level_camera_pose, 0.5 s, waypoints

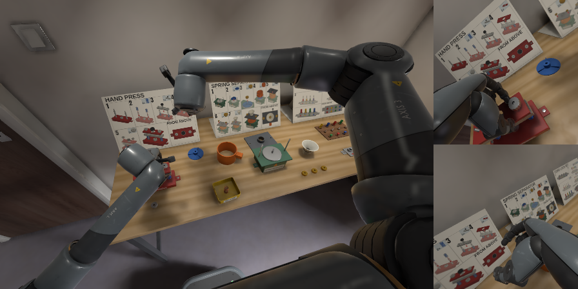R -128 341 494, -62 71 32, 61 19 77, 27, tips 17 17 123, 26 76 125, 6 44 75, -13 40 66. L -233 538 372, 1 100 1, 31 0 -95, 16, tips 14 -25 123, 26 -71 125, 6 -44 75, -13 -40 66. Base. Head -14 47. Camera 656, 0 73 68, 100 0 0
R468585373438571532561519577027t500500500i500500500m500500500r500500500 L442635343501600501531500405016t500500500i500500500m500500500r500500500 B500500500 E500500

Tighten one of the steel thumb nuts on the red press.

R469585373437571532561519577026 L449634342501600501531500405017t502502501i500503500m500500499 E501500
